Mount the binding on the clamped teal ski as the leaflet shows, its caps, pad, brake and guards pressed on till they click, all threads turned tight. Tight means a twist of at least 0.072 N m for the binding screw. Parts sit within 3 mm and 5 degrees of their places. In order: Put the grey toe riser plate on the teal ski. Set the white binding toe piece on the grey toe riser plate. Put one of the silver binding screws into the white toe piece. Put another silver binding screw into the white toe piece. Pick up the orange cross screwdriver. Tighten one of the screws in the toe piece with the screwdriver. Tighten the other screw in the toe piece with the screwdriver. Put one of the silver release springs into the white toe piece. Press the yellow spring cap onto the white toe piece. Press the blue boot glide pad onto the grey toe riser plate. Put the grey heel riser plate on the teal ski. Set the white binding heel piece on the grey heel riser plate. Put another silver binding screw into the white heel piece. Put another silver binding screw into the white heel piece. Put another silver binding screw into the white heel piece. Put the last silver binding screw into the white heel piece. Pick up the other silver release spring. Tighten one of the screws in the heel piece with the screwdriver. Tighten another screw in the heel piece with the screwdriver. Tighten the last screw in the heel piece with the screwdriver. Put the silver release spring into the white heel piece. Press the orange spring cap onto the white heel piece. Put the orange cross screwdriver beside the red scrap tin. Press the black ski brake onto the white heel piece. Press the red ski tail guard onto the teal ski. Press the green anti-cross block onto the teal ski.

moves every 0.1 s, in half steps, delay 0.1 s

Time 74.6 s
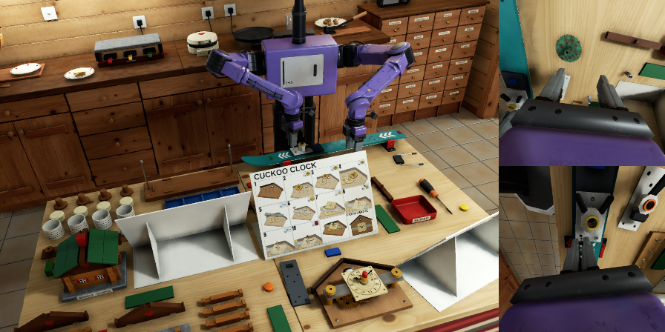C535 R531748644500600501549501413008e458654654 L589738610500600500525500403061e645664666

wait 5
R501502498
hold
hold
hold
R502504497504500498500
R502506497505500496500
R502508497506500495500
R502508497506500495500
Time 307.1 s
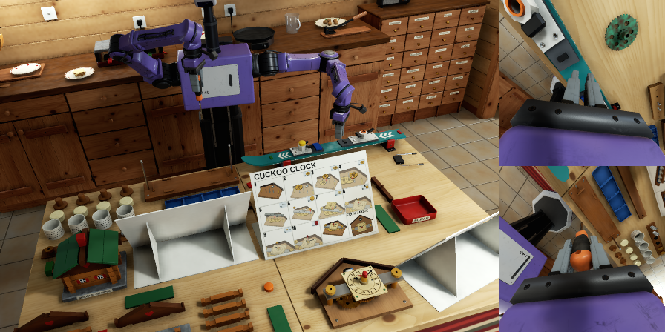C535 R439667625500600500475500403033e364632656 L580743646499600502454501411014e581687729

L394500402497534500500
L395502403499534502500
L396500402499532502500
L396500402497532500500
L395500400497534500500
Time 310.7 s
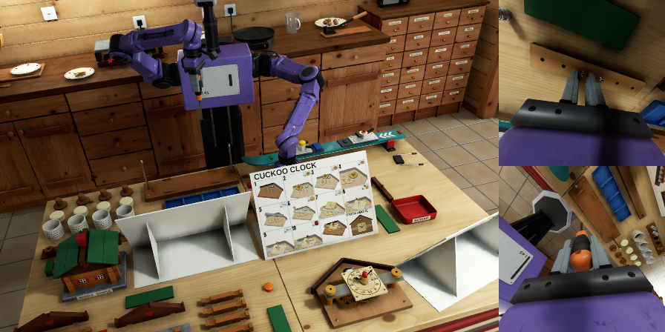C535 R439667625500600500475500403033e364632656 L521766590500600500408500462017e552679662

hold
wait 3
L500464500e508492506
L503430502499496502500e516470515
L520402513499478502500e529454527
L542396527502456501500e540446543
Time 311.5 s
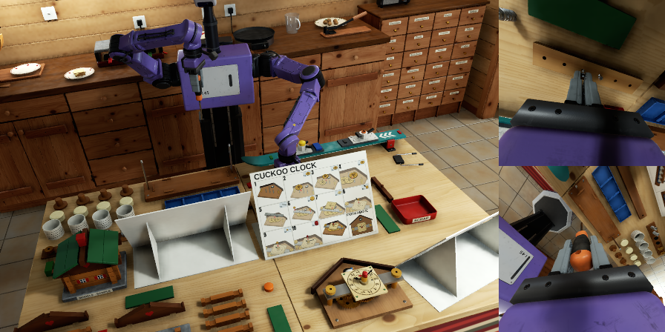C535 R439667625500600500475500403033e364632656 L522762590500600500408500461007e553678663

L568418546502434501500
L590444560503420500500
L607470571503412500500
L613484573503408500500
L615492577502406501500e560496590
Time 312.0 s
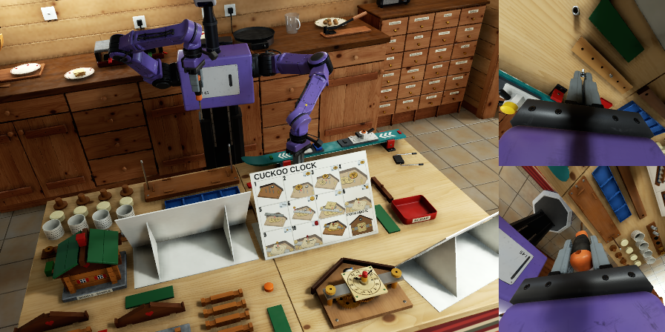C535 R439667625500600500475500403033e364632656 L538745601500600500438500421007e567667679

L615494577502406501500e556506595
L615496577501408498500e550512596
L615496577501408498500e543518595
L615496577501406498500
L615496577503406500500
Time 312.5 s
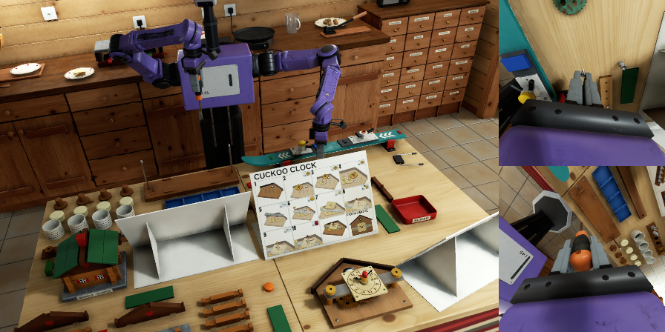C535 R439667625500600500475500403033e363632656 L559744615500600500493500400007e576669695

L615496577503406500500
L615496577503408500500
L616496575501408498500
L616498575501406498500
L618498576501406498500
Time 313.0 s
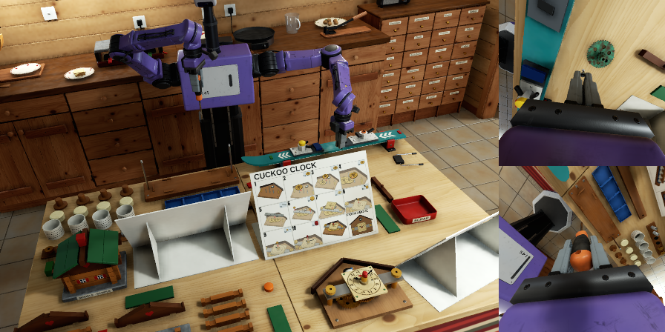C535 R439667625500600500475500403033e364632656 L583743630499600500556500417007e581676714

L616498578503406500500
L616496578503406500500
L616496578503406500500
L616496578501406498500
L613498576501410498500
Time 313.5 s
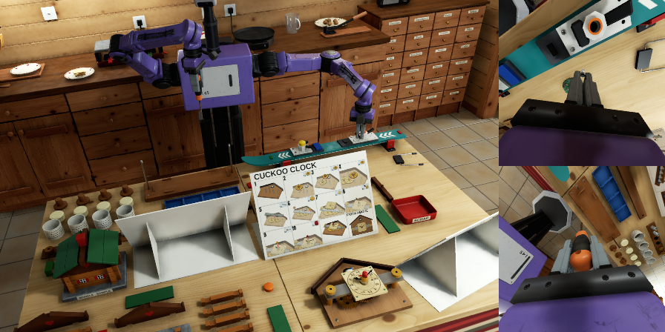C535 R439667625500600500475500403033e364632656 L609742647499600500597501475007e581688727

L599506568501420498500
L582510554501434498500
L553510535501456498500
L528506519
hold
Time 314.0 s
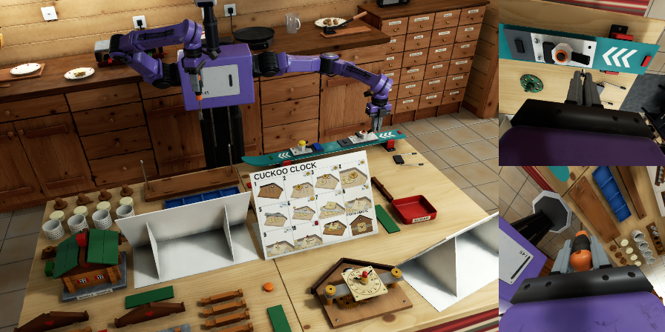C535 R439667625500600500475500403033e364632656 L625743658499600500598501521007e580690729

hold
hold
hold
L499522502499500502500
L498538503498500503500
L499538504498500503500
